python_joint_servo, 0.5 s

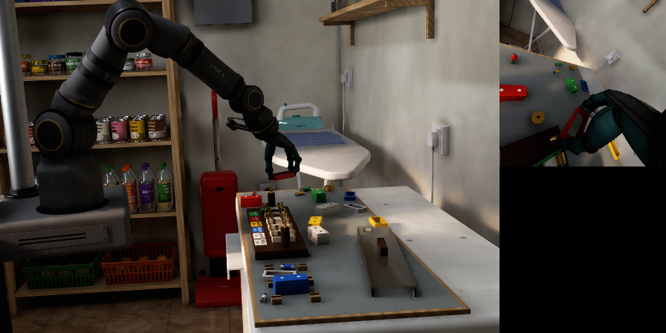R joints 32 32 43 106 -28 16 1, 547 80 116, -1 0 -100, 92 39 -1, 52, tips 13 8 105, 20 73 105, 6 72 105. Torso joints 590. Base. Camera 166 -1275 399, 21 96 -18, 97 -23 -4
arm.servo_j([0.560, 0.554, 0.748, 1.858, -0.482, 0.274, 0.024])
arm.gripper.move(0.052)
arm.move_thumb(0.013, 0.008, 0.105)
arm.move_index(0.020, 0.073, 0.105)
arm.move_middle(0.006, 0.072, 0.105)
torso.move(0.590)
base.move(0.000, 0.000, 0.000)

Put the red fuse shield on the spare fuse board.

arm.servo_j([-0.234, 0.375, -0.247, 2.124, -0.561, 0.027, 0.736])
arm.gripper.move(0.037)
arm.move_thumb(0.014, 0.037, 0.099)
arm.move_index(0.019, 0.059, 0.104)
arm.move_middle(0.005, 0.057, 0.102)
